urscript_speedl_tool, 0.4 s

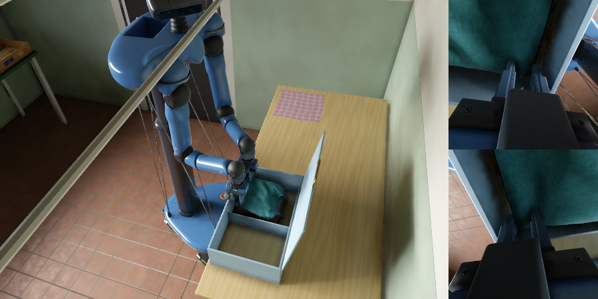R -22 1356 1023, 0 100 -1, 94 0 -35, 26. L 32 1357 1169, 0 100 0, -94 0 35, 26. Base. Camera 1469, -5 70 71, 100 7 0

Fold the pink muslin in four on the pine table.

speedl(in_tool([0.000, 0.018, -0.094, -0.18, 0.01, 0.00]), a=5) # right
rq_move(176) # right
speedl(in_tool([0.000, -0.027, -0.124, 0.24, 0.02, -0.08]), a=5) # left
rq_move(170) # left
set_base([0.000, 0.000, 0.000])
